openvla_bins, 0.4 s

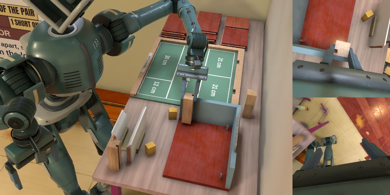R -292 196 965, 0 76 65, -65 49 -58, 110. L 161 -2 1349, -11 97 21, -97 -16 20, 35. Base. Camera 1012, 0 -76 -65

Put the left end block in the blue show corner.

128 128 128 128 128 128 255 129 133 132 128 128 128 0 128 128 128
